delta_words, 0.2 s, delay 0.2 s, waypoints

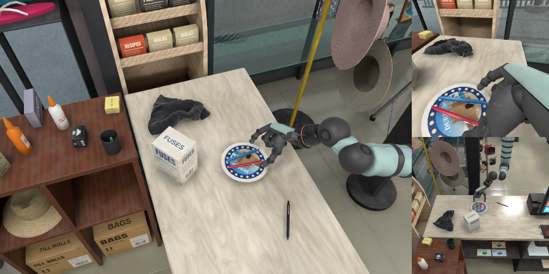R 160 824 584, -53 82 -20, -25 8 97, 49, tips 15 3 124, 25 92 126, 5 43 74, -11 40 66, -27 38 59. Base. Camera 866, 0 79 61, 100 0 0

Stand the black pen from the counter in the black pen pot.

R right 31 down 9 near 72 tipaway 7 ccw 23 tipright 6 close 30t500521484i498480484m500500499r500501500l500500500 B500500500
